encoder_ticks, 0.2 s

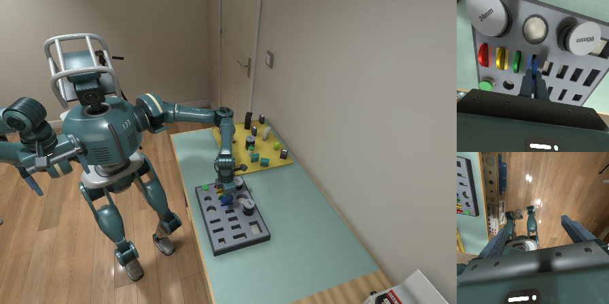R joints 158 40 -120 94 -41 107 -133, 355 -218 455, 0 0 -100, 0 -100 0, 110. L joints 82 52 -84 96 -98 91 109, 488 277 99, 2 5 -100, 91 -42 -1, 6. Torso joints 381. Base. Camera 1002 -220 984, -54 52 -66, 68 73 2
3848,2505,680,3113,1587,3260,533,110,2977,2639,1093,3144,933,3088,3290,6,381,0,0,2048

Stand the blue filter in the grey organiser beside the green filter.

3847,2506,680,3113,1586,3260,533,110,2972,2642,1092,3148,928,3082,3290,6,381,0,0,2048
